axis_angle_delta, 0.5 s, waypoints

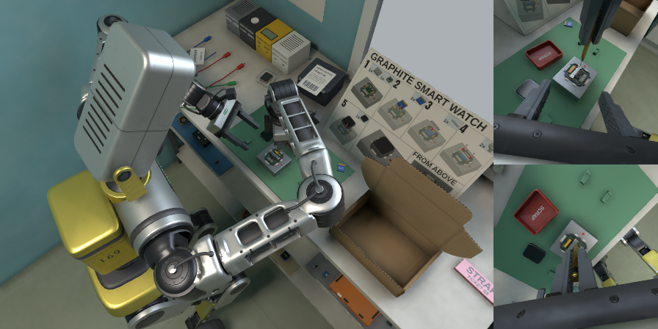R 438 15 125, 0 0 -100, -50 -87 0, 8. L 385 96 104, 47 -63 -62, -80 -59 0, 70. Base. Camera 90 -458 1017, 22 45 -86, 85 -52 -5

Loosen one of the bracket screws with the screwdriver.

right position: -0.1 0.3 -0.1; rotation: 0.00 0.00 1.00 61.5; gripper: 0.0
left position: 0.0 0.0 0.0
base: 0.0 0.0 0.0
